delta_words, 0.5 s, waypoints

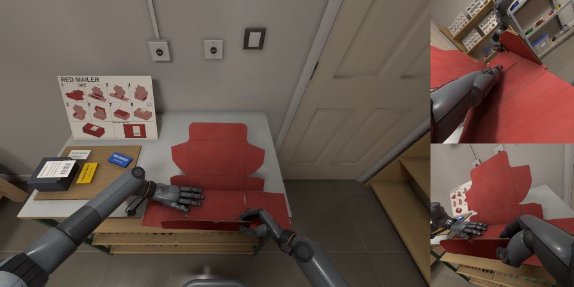R 89 668 206, -85 53 2, 2 0 100, 5, tips 17 38 120, 25 58 123, 6 61 122, -14 61 121. L -143 757 309, 31 95 1, -95 31 0, 28, tips 58 -103 74, 33 -143 97, 6 -153 101, -22 -144 97. Base. Head 0 50. Camera 1517, 0 76 65, 100 0 0

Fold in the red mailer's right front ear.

R left 7 down 1 near 3 tipaway 0 close 5t501508498i499493499m500498501r500497500 L left 5 down 14 near 3 tipnear 1 tipleft 4 close 15t500500500i499504503m500524519r500502502 B500500500 E500500
